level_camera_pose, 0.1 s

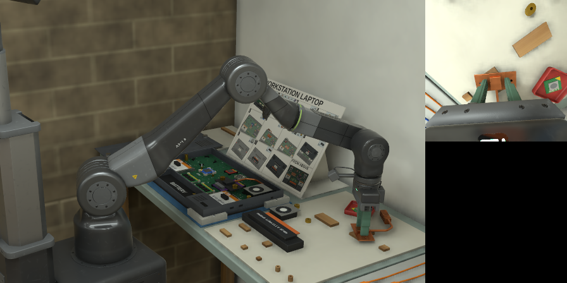R 401 800 1546, 0 100 0, 0 0 100, 38. Base. Camera 827, 0 34 94, 100 -1 0
R600700636500600500500500600038 B500500500

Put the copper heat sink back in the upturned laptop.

R600700636500600500499500600000
